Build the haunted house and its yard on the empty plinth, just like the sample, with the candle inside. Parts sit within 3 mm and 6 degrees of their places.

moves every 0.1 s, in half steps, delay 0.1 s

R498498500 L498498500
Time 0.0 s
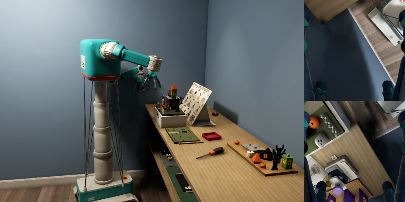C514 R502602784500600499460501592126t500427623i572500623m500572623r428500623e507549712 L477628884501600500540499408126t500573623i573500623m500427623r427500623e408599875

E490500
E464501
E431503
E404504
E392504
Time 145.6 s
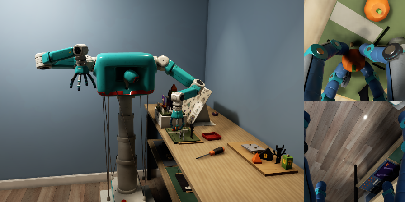C514 R400577647500600500600500493126t500427623i572500623m500572623r428500623e335541672 L545653682500600500508500600025t500518623i519500623m500480623r481500623e585594742

L499502503
hold
L500498500
hold
hold
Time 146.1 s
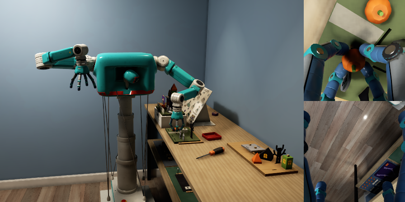C514 R400577647500600500600500493126t500427623i572500623m500572623r428500623e335541672 L545654682500600500508500600025t500518623i519500623m500480623r481500623e585594743

hold
L496500501500502500500
L492502502501502497500
L494502502
hold
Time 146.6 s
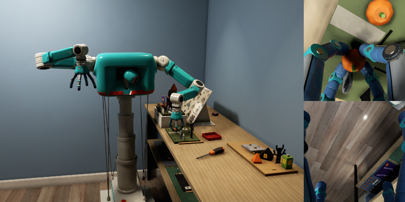C514 R400577647500600500600500493126t500427623i572500623m500572623r428500623e335541672 L544655682501600501509499600025t500518623i519500623m500480623r481500623e584595742

hold
hold
L501502502
L501506502
L501508502
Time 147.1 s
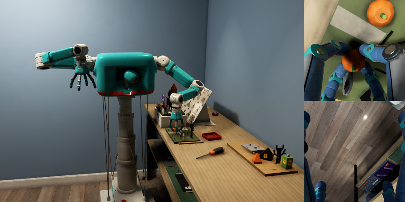C514 R400577647500600500600500493126t500427623i572500623m500572623r428500623e335541672 L544655682501600501509499600025t500518623i519500623m500480623r481500623e584595742

L501508502
L500508500
L498508501
L499510503
L501512502
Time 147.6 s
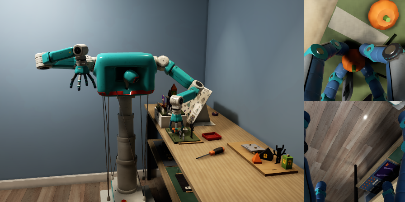C514 R400577647500600500600500493126t500427623i572500623m500572623r428500623e335541672 L544658682501600501509499600025t500518623i518500623m500480623r481500623e583596742

Lt500499500m499504498r504500498
Lm499503498
Lm499503499
Lm499503499
Li498500499m499502500r503500499
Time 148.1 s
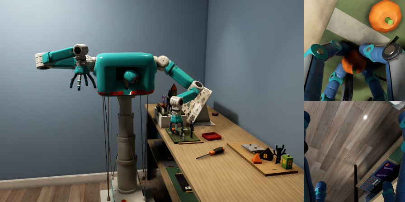C514 R400577647500600500600500493126t500427623i572500623m500572623r428500623e335541672 L544660682501600501509499600024t500518623i518500623m500481622r482500623e583597742

Li499500500m500501500r501500500
Lt500501500i501500500m500499500r499500500
Lt500503500i502500500m500498500r498500500
Lt500504500i504500500m500497500r496500500
Lt500505500i505500500m500496500r496500500
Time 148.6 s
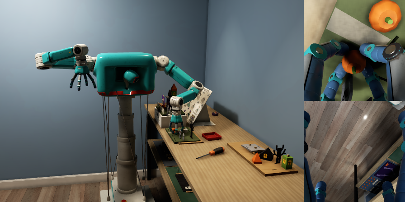C514 R400577647500600500600500493126t500427623i572500623m500572623r428500623e335541672 L544660682501600501509499600027t500519623i519500623m500479623r480500623e583597742

Lm500498500
hold
hold
Lm500501500
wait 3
L498494501
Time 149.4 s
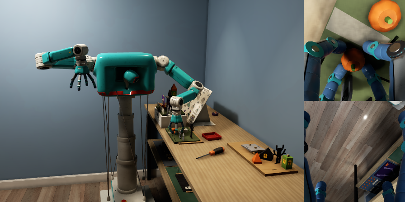C514 R400577647500600500600500493126t500427623i572500623m500572623r428500623e335541672 L544660682501600501509499600032t500523623i523500623m500478622r477500623e583597742

L501476502
L503456501t500496500i497500500m500502500r504500500
L516438505501498502500t500498499i497500499m500503499r504500499
L535428510501494502500t500494498i491500497m500508497r509500497
L563428522500490500500t500499500i499500500m500500501r501500500
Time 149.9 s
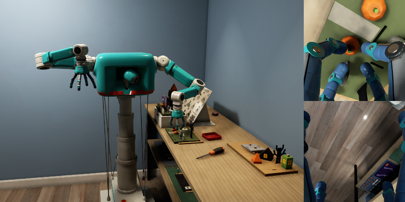C514 R400577647500600500600500493126t500427623i572500623m500572623r428500623e335541672 L546650683500600501508499600028t500521622i521500622m500480622r480500623e585593743

L589432531500488500500t500496499i496500499m500504499r505500498
L600436538500486500500t500501501i502500502m500498502r498500502
L603436541500486500500t500499499i497500499m500503499r503500499
L599434543500486500500t500502501i503500501m500497501r497500501
L600434546500486500500t500501501i501500501m500498501r498500501
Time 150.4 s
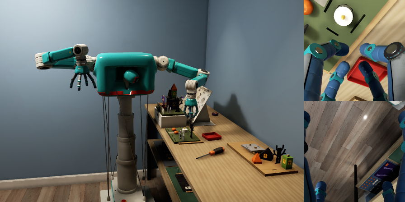C514 R400577647500600500600500493126t500427623i572500623m500572623r428500623e335541672 L571632692500600500496500600023t500519622i518500622m500482622r483500622e597576757

L599434549500486500500
L598434551500484500500i501500501
L597434556500484500500
L593436557500486500500
L581442552500488500500
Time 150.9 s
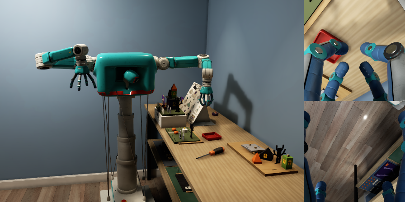C514 R400577647500600500600500493126t500427623i572500623m500572623r428500623e335541672 L598615705500600500482500598026t500520623i520500623m500480623r481500623e600549775

L569448548500488500500e458350494
L569448548500488500500e452364479
L580438557499486498500
L584436568500486500500
L582438569500486500500
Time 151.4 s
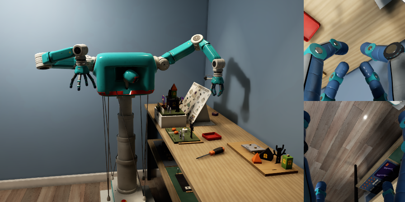C514 R400577647500600500600500493126t500427623i572500623m500572623r428500623e335541672 L619600719500600500470500595026t500520623i520500623m500480623r481500623e589514776

L570448562500488500500
L553464549500490500500
L533480532
L515492516502498499500
L504496505
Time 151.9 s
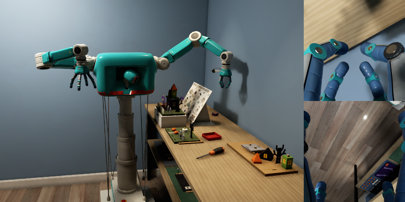C514 R400577647500600500600500493126t500427623i572500623m500572623r428500623e335541672 L634590732500600499462501593026t500520623i520500623m500480623r481500623e585509779

L498498501
hold
hold
hold
hold
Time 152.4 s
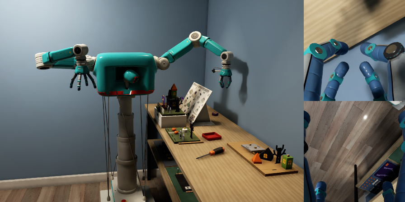C514 R400577647500600500600500493126t500427623i572500623m500572623r428500623e335541672 L634590732500600500462500593026t500520623i520500623m500480623r481500623e585509779

L500500500
hold
hold
hold
hold
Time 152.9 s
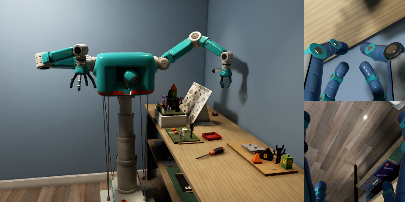C514 R400577647500600500600500493126t500427623i572500623m500572623r428500623e335541672 L634591732500600500462500593026t500520623i520500623m500480623r481500623e586509779

B494500500
B481500501
B467500502
B455500503
B448500504
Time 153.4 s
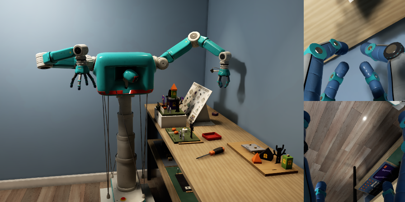C514 R398577657500600500600500493126t500427623i572500623m500572623r428500623e333541680 L632591742500600500462500593026t500520623i520500623m500480623r481500623e584509786

B445499505
B445499506
B452500504
B462500503
B475500503
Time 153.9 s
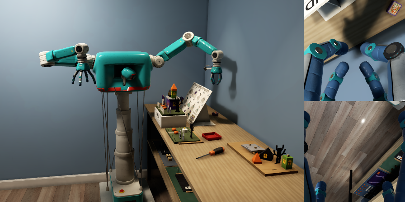C514 R392576685500600500600500493126t500427623i572500623m500572623r428500623e327541707 L625590772500600500461500592026t500520623i520500623m500480623r481500623e577509815

B490500504
B500500511
B503499526
R502498499 L499498504 B505500541
B507501553
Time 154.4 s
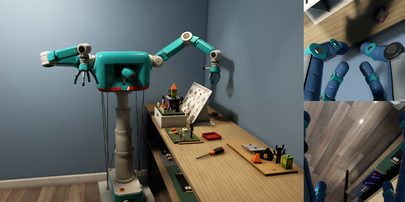C514 R398577683500600500600500499126t500427623i572500623m500572623r428500623e330541707 L625591784500600500456500590026t500520623i520500623m500480623r481500623e574509826

B509503560
L504500497 B510504567
R504500498 B510504569
L498496502500498500500 B509506561
B507509545
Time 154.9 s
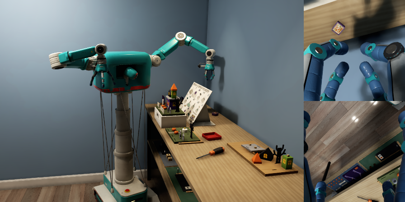C514 R428577671500600500597500525126t500427623i572500623m500572623r428500623e355541678 L622590827500600500435500576026t500520623i520500623m500480623r481500623e563509852

B505510535
R498498500 B504511527
L498496500 B503512515
R494496503 L498496498
L498498500500502500500
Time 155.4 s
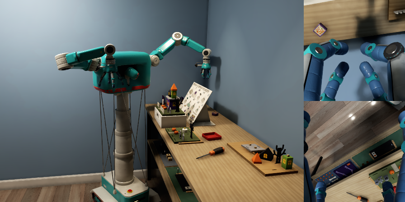C514 R439577668500600500594500533126t500427623i572500623m500572623r428500623e369541666 L619590840500600500428500569026t500520623i520500623m500480623r481500623e556509863

hold
hold
hold
L498496504
hold
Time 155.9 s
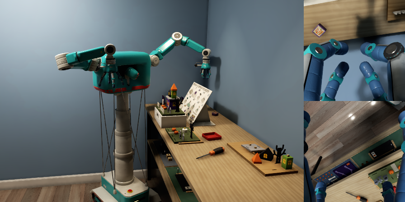C514 R439577668500600500594500534126t500427623i572500623m500572623r428500623e369541665 L619591841500600500428500569026t500520623i520500623m500480623r481500623e556509864

hold
hold
L497512524500498500500 B500500500
L496528552500494500500
L495548580500492500500
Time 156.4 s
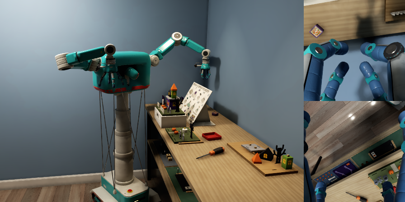C514 R439577668500600500594500534126t500427623i572500623m500572623r428500623e369541666 L618593845500600500427499568026t500520623i520500623m500480623r481500623e555509864

L496568588500490500500
L498590582500490500500
R498498500 L497600576500492500500
L495608574500494500500
L495608574500492498500
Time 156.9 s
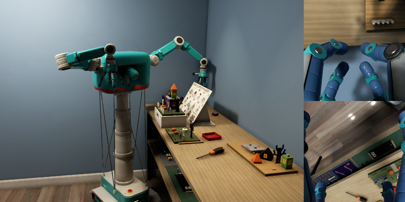C514 R439577668500600500594500534126t500427623i572500623m500572623r428500623e369541665 L618616866499600500422500562026t500520623i520500623m500480623r481500623e558517868

L496604568500492498500
L496596564500494500500
L496576550500496500500
L496552536502496498500
L498524518
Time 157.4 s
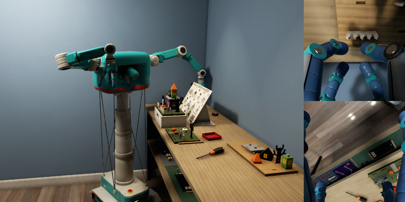C514 R439577668500600500594500534126t500427623i572500623m500572623r428500623e369541665 L617641882500600499418500557026t500520623i520500623m500480623r481500623e565537872

hold
L500496500500500500500
hold
L500502500
L498520500
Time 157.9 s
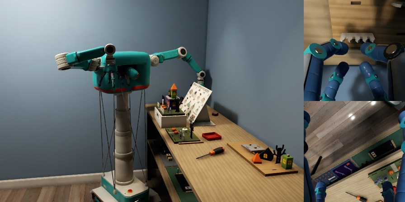C514 R439577668500600500594500534126t500427623i572500623m500572623r428500623e369541665 L617643884500600500418500557026t500520623i520500623m500480623r481500623e565540872

L496542498
L496552500
L498548500
R502498500 L498536502
L498526502
